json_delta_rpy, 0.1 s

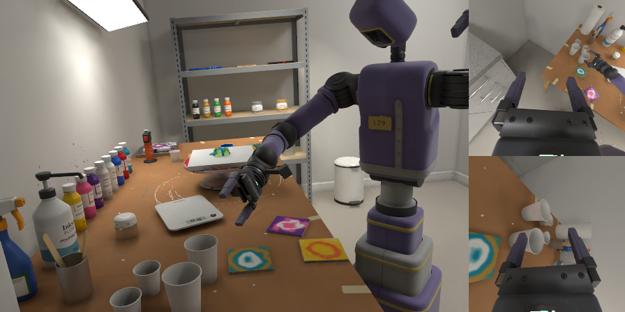R 600 -143 159, 92 20 -34, 38 -15 91, 68. L 367 235 480, 85 -21 -48, -25 -97 -2, 68. Camera 1080 332 448, -70 -67 -25, -67 74 -8

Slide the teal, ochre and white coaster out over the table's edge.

{"right": {"position": {"x": -5.5, "y": -0.9, "z": -20.6}, "rotation": {"roll": -3.1, "pitch": 5.5, "yaw": -1.1}}}
